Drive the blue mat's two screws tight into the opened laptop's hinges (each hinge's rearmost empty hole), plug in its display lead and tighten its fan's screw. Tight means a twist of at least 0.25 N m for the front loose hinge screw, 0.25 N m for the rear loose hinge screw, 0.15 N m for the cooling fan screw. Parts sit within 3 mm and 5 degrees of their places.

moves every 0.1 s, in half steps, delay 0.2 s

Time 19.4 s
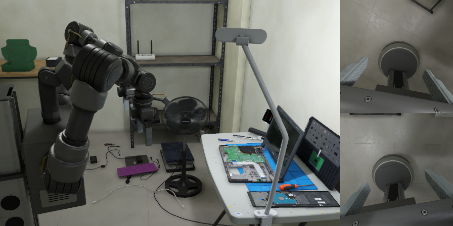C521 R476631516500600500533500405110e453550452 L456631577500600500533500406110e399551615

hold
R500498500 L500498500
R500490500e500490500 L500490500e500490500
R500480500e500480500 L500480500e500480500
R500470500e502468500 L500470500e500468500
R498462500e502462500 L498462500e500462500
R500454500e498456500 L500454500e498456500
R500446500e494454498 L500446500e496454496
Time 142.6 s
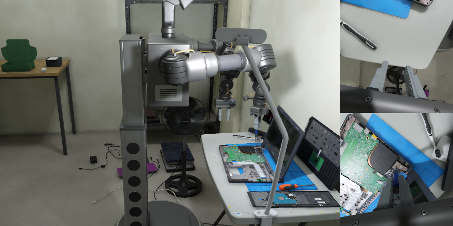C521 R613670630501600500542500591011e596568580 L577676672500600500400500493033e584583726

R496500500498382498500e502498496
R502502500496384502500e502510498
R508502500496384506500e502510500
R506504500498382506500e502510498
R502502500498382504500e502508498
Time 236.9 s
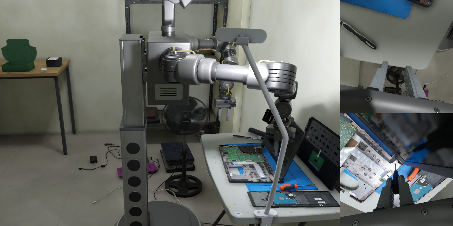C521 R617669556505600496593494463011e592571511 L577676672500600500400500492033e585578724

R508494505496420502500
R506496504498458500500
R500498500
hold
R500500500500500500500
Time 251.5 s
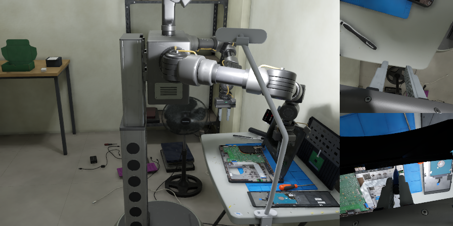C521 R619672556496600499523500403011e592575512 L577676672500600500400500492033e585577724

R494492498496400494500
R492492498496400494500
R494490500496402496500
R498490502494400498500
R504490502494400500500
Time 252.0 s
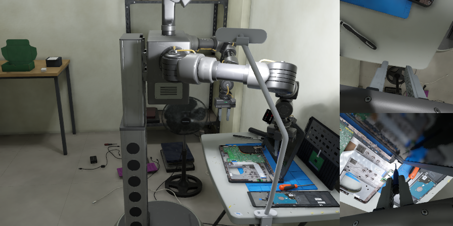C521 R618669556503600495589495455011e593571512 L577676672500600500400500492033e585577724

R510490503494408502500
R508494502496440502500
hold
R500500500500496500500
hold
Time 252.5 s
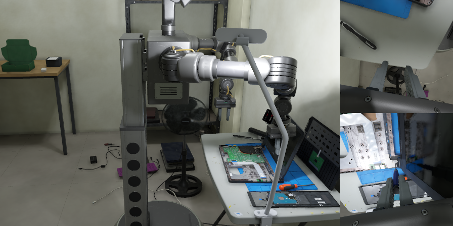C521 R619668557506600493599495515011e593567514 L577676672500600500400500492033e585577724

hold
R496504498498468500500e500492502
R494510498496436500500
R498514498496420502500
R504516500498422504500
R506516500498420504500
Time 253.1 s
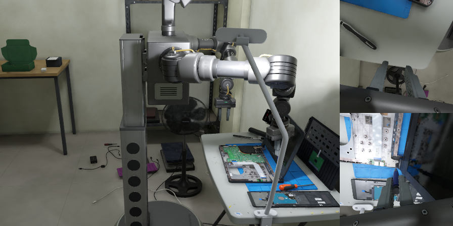C521 R618669556507600494587497548011e593567514 L577676672500600500400500492033e585578724

R504516500498424504500e500508498
R502514500498452502500e500516498
R500514500500486500500
R498510500502536496500
R494504498502578496500
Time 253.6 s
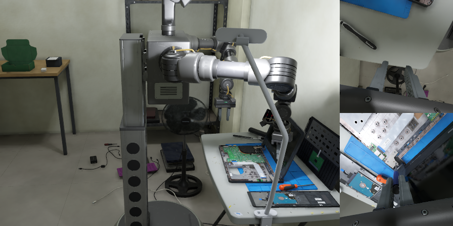C521 R619673556507600496555499584011e593569514 L577676672500600500400500492033e585577724

R494504498504602496500
R496504498506606496500
R496504500506608498500e500518500
R498504500506610500500e502512504
R498504500506610498500e502508504
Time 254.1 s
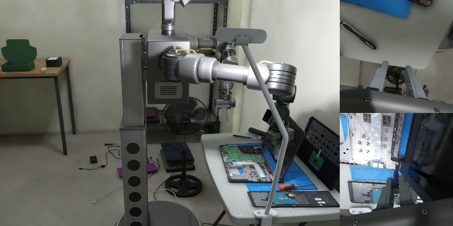C521 R618673556507600494598495520011e593574513 L577676672500600500400500492033e585578724

R496504500506606498500
R498504498506606500500
R502504498506608504500
R504504498506608508500e500518500
R506504500504608508500
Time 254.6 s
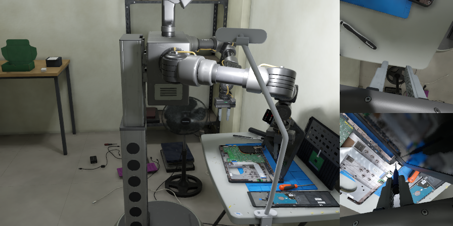C521 R618673556501600495574496433011e592577512 L577676672500600500400500492033e585578724

R504502500502608506500
R504502500500600504500
R502496500500568502500e496504492
R500492500500522500500e502482500
R498492500500464498500e507456510
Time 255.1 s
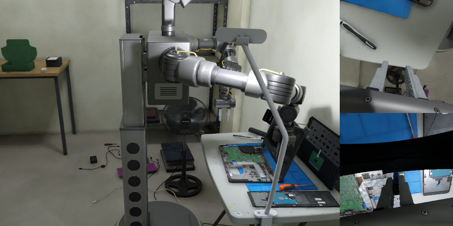C521 R619674556493600500500500400011e592581511 L577676672500600500400500492033e585578724

R496494500500422496500e511460513
R496498500498400494500
R494500498496394494500
R496498498496394492500
R496500498496394494500
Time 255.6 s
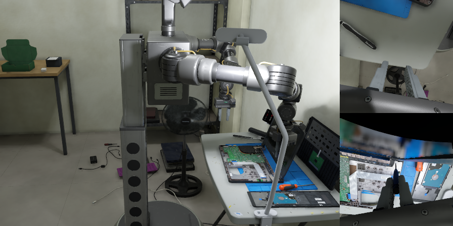C521 R618673556498600496558498419011e593574513 L577676672500600500400500492033e585578724

R498500500494396498500
R500500502494396502500
R504498502494394502500
R502500500494394500500e502478508
R502500500494392500500
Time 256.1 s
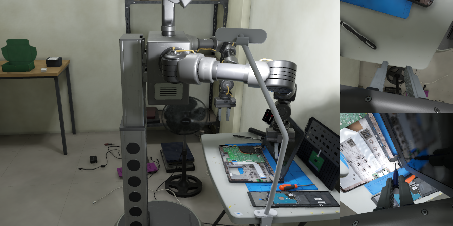C521 R618673556505600493600495497011e593570514 L577676672500600500400500492033e585578724

R502498500496394502500
R504498502496396506500e498498494
R506500500496402506500e495510486
R504506500498434504500
R502510500500480502500
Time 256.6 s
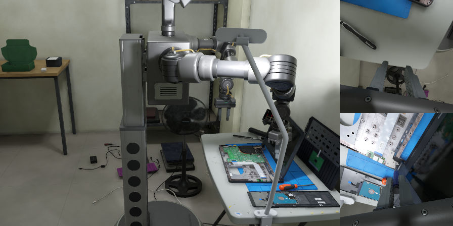C521 R619672556507600496563499577011e593568514 L577676672500600500400500492033e585578724

R498508500502536498500
R494504500502578494500
R494504498504602494500
R494504500504608496500
R496504498506610498500e500516500
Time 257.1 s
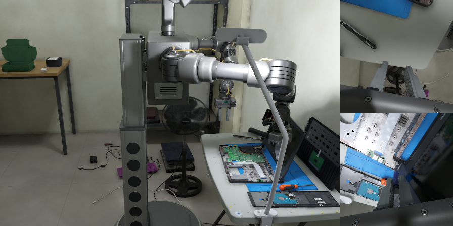C521 R619673556508599494584496554011e593572513 L577676672500600500400500492033e585578724

R498504500506610500500
R498504500508608498500e498508496
R496504500506608498500
R498504498506606500500
R502504498506608506500
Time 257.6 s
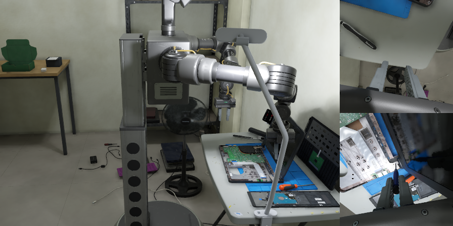C521 R618673556504600494593494464011e593575513 L577676672500600500400500492033e585577724

R504504498506608508500e498520496
R504504500504608508500
R504504500502606506500
R504504500500600506500
R502504500500566502500
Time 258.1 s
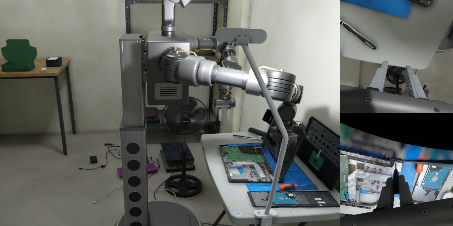C521 R619673556495600498527500404011e592580512 L577676672500600500400500492033e585578724

R500504498500528500500
hold
hold
R500498500e504486506
R500490500498494500500e504474506
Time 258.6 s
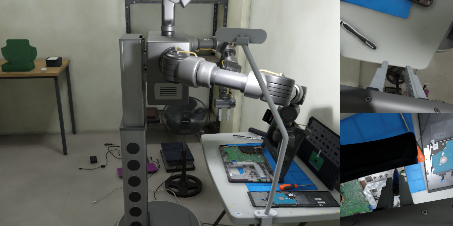C521 R619673556494600501499500400011e591582511 L577676672500600500400500492033e585578724

R498486500498462498500e507462510
R496488500500426496500e504466506
R496488500500406494500e506468506
R494490498498402494500
R494488498496402494500
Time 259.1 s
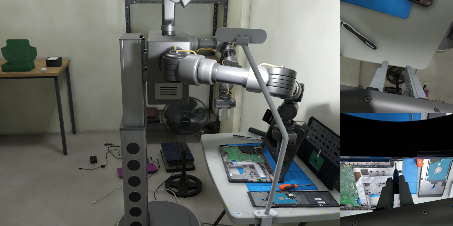C521 R619671556497600498540499408011e592574512 L577676672500600500400500492033e585578724

R494492498494400494500
R496492500494402496500
R500490500494400498500
R504488502494400502500
R508490504494406504500
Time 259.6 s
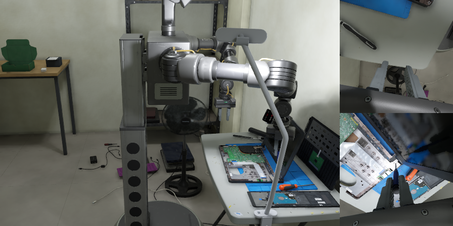C521 R618669556504600494595494471011e593569513 L577676672500600500400500492033e585578724

R508494504496438502500
hold
hold
hold
R496506496498470500500
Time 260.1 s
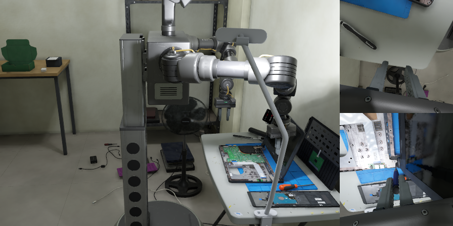C521 R619668557506600493599495516011e593567514 L577676672500600500400500492033e585578724

R494514496496438500500
R498518496496420502500
R502516500496420504500e502496506
R506516500498420504500e502492508
R506514502498424504500e500502500
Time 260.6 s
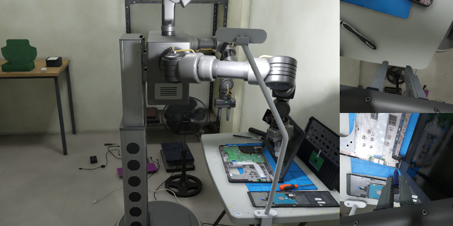C521 R619671556507600494580498560011e593567514 L577676672500600500400500492033e585578724

R504514500500450502500e498516492
R500512500500486500500e498524492
R498510498502538498500
R494504500502578496500
R494506500504602494500
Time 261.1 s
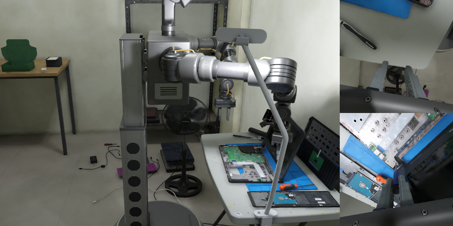C521 R619673556508600496562499579011e593570513 L577676672500600500400500492033e585578724

R494506500504606496500
R496506498506610498500e500520500
R498506498508610498500e500508500
R498506498508608498500
R498506500506608498500
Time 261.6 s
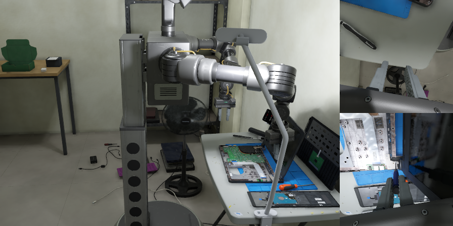C521 R618674556506600493600494501011e593574513 L577676672500600500400500492033e585578724

R500506500506608500500e498518496
R504504498506610504500
R506504498506608506500
R504506500504606506500e500514500
R502504500502608504500
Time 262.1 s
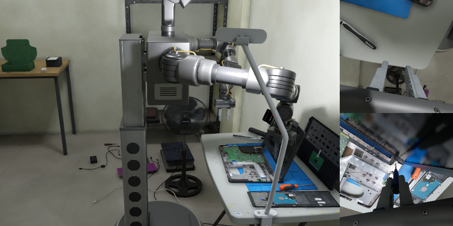C521 R618674556498600496561498420011e592578512 L577676672500600500400500492033e585578724

R502502500500602504500
R502498500500568504500
R502492498500522502500
R498492498498464498500
R496494500498422496500e504476508
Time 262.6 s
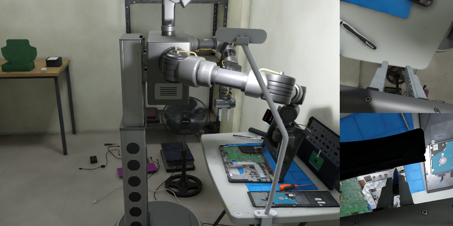C521 R619673556493600500500500400011e591580511 L577676672500600500400500492033e585578724

R494498502498400494500
R496500500496396494500
R496500498496394494500
R496500498494392494500e502480504
R498498498494394498500
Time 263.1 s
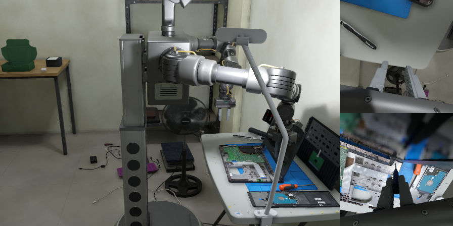C521 R618673556500600495572496430011e592576512 L577676672500600500400500492033e585578724

R502498500494396502500e507478510
R504498502494396502500
R502500502494394502500
R502502500494394502500e502480506
R504500500496394502500
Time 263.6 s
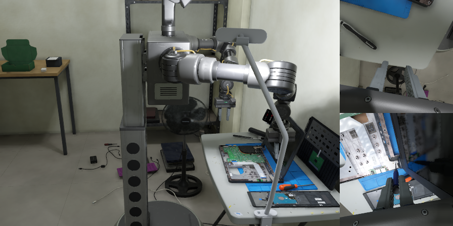C521 R618673556506600493599495516011e593571514 L577676672500600500400500492033e585578724

R504498500496394504500
R506500500496400506500
R504504500498434504500e498508494
R502510500500480502500
R496510498502538498500
